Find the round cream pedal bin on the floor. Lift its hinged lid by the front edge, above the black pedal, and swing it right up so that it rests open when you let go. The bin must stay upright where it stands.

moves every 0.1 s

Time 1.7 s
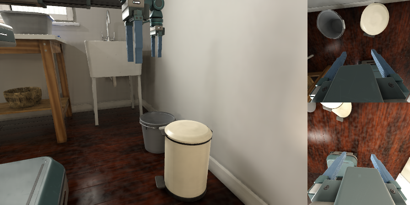C517 R487505369500600500536500407080e463442363 L504505483500600500536500407080e480442474

R499498500 L499498500500500500460
L499498497500502498460
L499498492501505494460
L498497485501509490500
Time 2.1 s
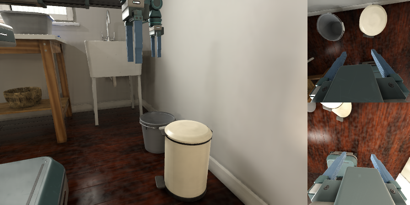C517 R487505369500600500536500407080e463442363 L504505481505600501531499405080e478442472

L498495481501513487500
L497494478501514486460
L497492475501514485460
L497490473501514485460
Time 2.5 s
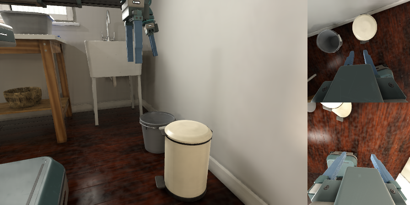C517 R487505369500600500536500407080e463442363 L503503472525597500511497401023e465442464

L496489472501514485470
L495488470501514485500
L494486469501514485500
L494487472501512487500
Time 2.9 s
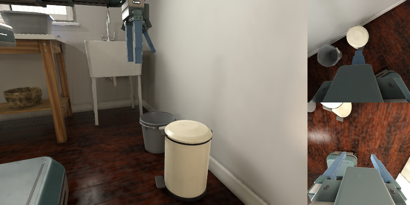C517 R487505369500600500536500407080e463442363 L501499459544589494490498401000e451442456

L494489478501510490500
L496492486500506494500
hold
hold
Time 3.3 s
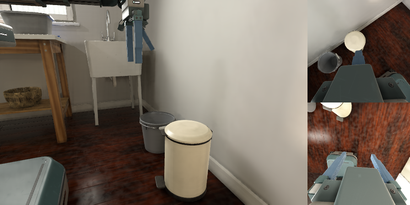C517 R487505369500600500536500407080e463442363 L500496454550586491483500402000e444442452

hold
hold
hold
R500501500 L499500500
R500504500e500505500 L499503500e500505500
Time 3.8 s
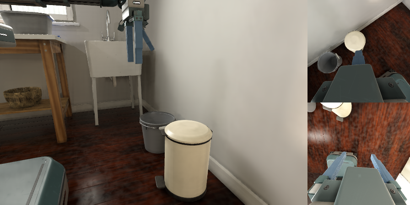C517 R487506369500600500536500407080e463443363 L500497454550586491483500401000e444443452

R499508500e500509500 L499507500e500509500
R499511499e499512500 L500511500e500512500
R499515500e500516500 L500514500e500516500
R499518500e500519500 L499517499e500519500
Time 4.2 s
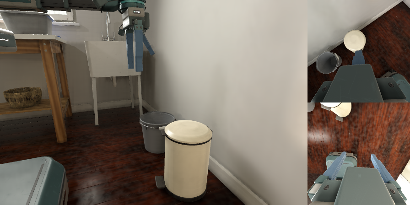C517 R487511369500600500536500407080e463447363 L500503454550586491483500401000e444447452

R499521500e500521500 L499521499e500521500
R499524500e500522500 L499523500e502522500
R500527500e500523500 L499526500e503523500
R500527500e500522500 L499526500e503522500
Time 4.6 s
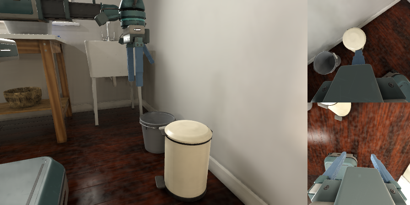C517 R487521369500600500536500407080e463457363 L500513454549587491483500401000e445457452

R499527499e500523500 L500526500e502523500
R499528499e500523500 L499525500e501523500
R499528500e500523500 L499526500e501523500
R500528500e500523500 L499525500e501523500
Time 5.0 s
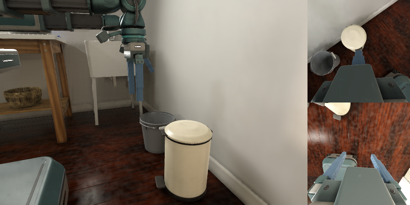C517 R487530369500600500536500407080e463467363 L500522454549587491483500401000e445467452

R500528500e500523500 L500525500e500523500
R499529500e500523500 L499526500e501523500
R499529500e500523500 L499526500e501523500
R499527500e500523500 L499524499e500523500
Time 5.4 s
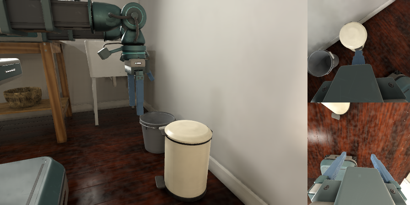C517 R487541369500600500536500407080e463477363 L500533454548587491483500401000e445477452

R500527500e500523500 L500524499e500523500
R500528500e500523500 L500525500e501523500
R499528500e500523500 L499526500e501523500
R499528500e500522500 L499526500e501522500
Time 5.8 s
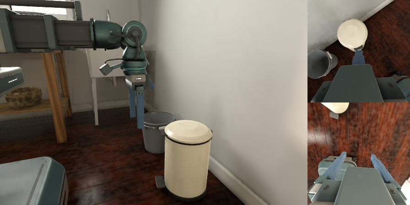C517 R487550369500600500536500407080e463487363 L500542454549587491483500401000e445487452

R499529500e500523500 L499526500e501523500
R500527500e500523500 L500525500e500523500
R500528500e500523500 L499525500e500523500
R500528500e500523500 L499525500e500523500
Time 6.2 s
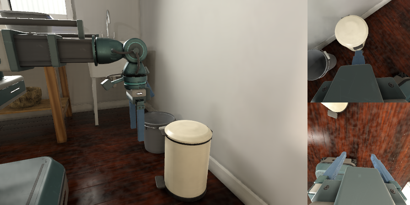C517 R487560369500600500536500407080e463497363 L500552454549587491483500401000e445497452

R499528500e500523500 L499525500e500523500
R499528500e499523500 L500525500e501523500
R499527500e500523500 L500525500e501523500
R500528500e500523500 L500526500e501523500
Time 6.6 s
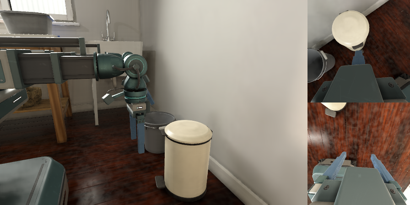C517 R487571369500600500536500407080e463507363 L500563454549587491483500401000e445507452

R500527500e500523500 L499525500e500523500
R500528499e500523500 L499525500e500523500
R499528499e500523500 L499525500e500523500
R499529500e500523500 L500526500e501523500
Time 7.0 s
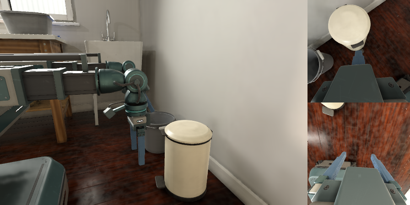C517 R487581369500600500536500407080e463517363 L500573454549587491483500401000e445517452

R499527500e500523500 L500525500e501523500
R500528500e500523500 L500526500e501523500
R500527500e500522500 L499525500e500522500
R500527500e500522500 L499524500e500522500
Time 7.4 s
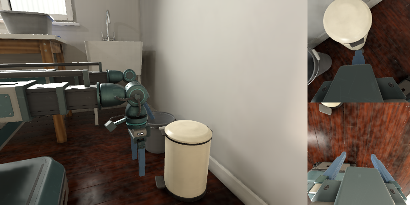C517 R487591369500600500536500407080e463527363 L500583454549587491483500401000e445527452

R499526500e500523500 L500523500e499523500
R500523500e500523500 L500520500e497523500
R500518500e500519500 L500516500e497519500
R500512500e500513500 L499511500e498513500
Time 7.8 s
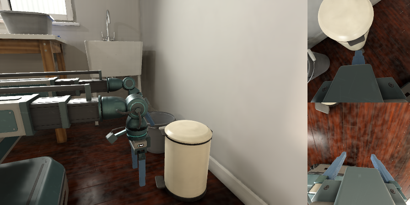C517 R487600369500600500536500407080e463537363 L500591454550586491483500401000e444537452

R499506500e499508500 L500506500e500508500
R499503500e500504500 Le500504500
Re500502500 L500500500
hold
